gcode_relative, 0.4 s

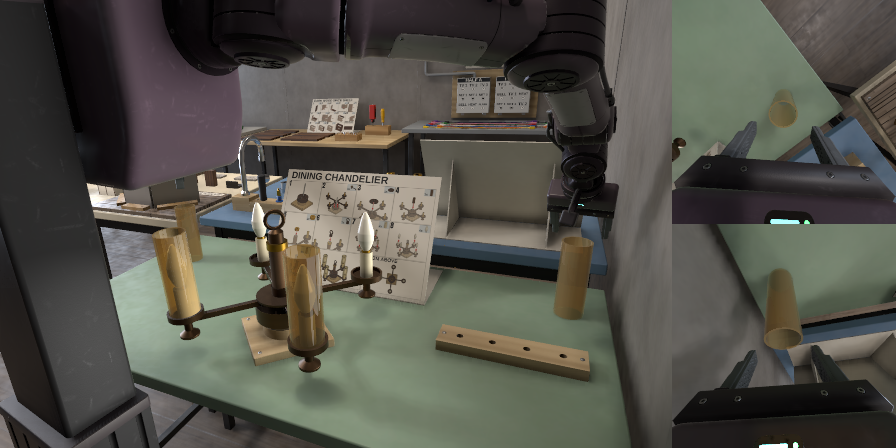R 663 -489 973, 57 0 -82, 0 100 0, 77. L 486 511 1020, 0 0 -100, 63 78 0, 77. Base. Camera -311 -561 1308, 78 53 -33, 55 -83 -5

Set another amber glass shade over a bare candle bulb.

T1 G91 G1 X0.4 Y0.2 Z-26.4
